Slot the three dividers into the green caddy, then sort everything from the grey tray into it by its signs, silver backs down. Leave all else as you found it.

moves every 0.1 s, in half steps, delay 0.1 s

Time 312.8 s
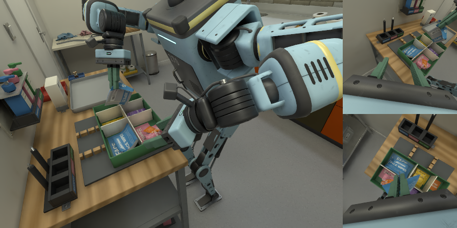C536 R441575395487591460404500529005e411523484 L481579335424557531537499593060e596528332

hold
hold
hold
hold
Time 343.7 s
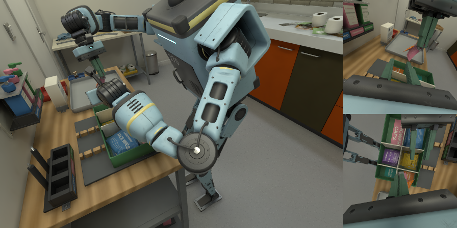C536 R419577431527594479440500420002e405540519 L417586412442535573578499563031e508591328

hold
R500500500
hold
hold
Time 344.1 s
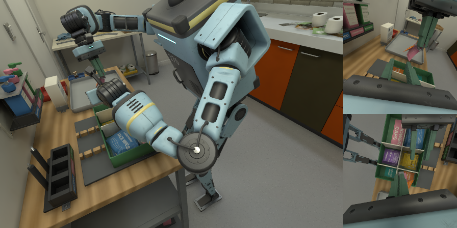C536 R419577431527594479440500420002e405540518 L417586412442535573578499563031e508591328

hold
hold
hold
hold
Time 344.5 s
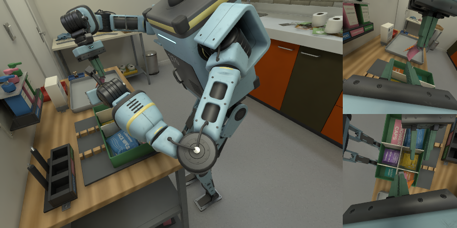C536 R419577431527594479440500420002e405540518 L417586412442535573578499563031e508591328

hold
hold
hold
hold
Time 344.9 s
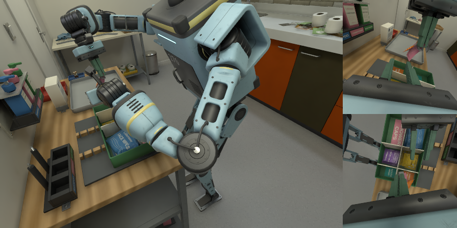C536 R419577431527594479440500420002e405540518 L417586412442535573578499563031e508591328

hold
hold
hold
hold
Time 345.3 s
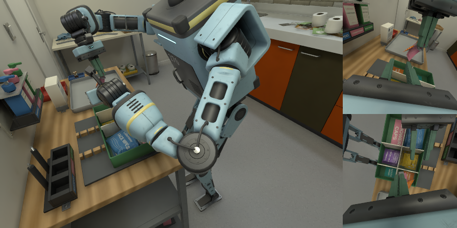C536 R419577431527594479440500420002e405540518 L417586412442535573578499563031e508591328

hold
hold
hold
hold
hold
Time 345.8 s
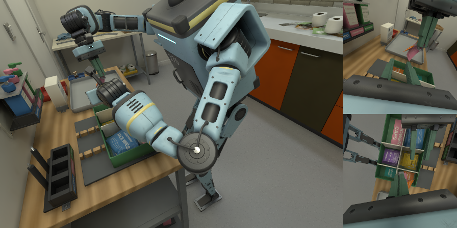C536 R419577431527594479440500420002e405540518 L417586412442535573578499563031e508591328

hold
hold
hold
hold
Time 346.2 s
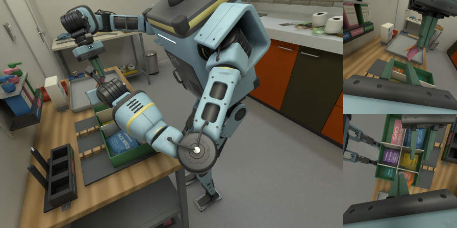C536 R419577431527594479440500420002e405540518 L417586412442535573578499563031e508591328

hold
hold
hold
hold
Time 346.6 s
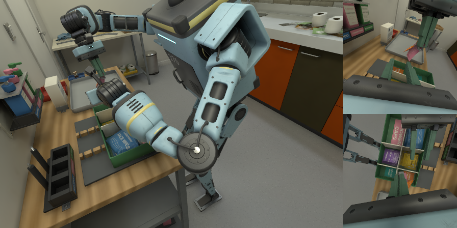C536 R419577431527594479440500420002e405540518 L417586412442535573578499563031e508591328

hold
hold
hold
hold
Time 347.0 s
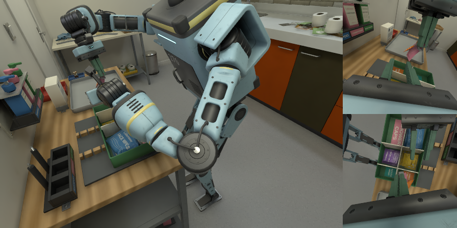C536 R419577431527594479440500420002e405540518 L417586412442535573578499563031e508591328

hold
hold
hold
hold
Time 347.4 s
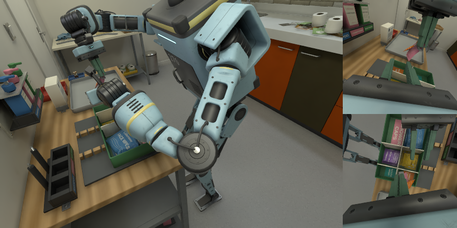C536 R419577431527594479440500420002e405540518 L417586412442535573578499563031e508591328

hold
hold
hold
hold
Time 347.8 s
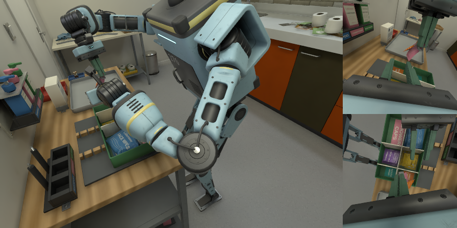C536 R419577431527594479440500420002e405540518 L417586412442535573578499563031e508591328

hold
hold
hold
hold
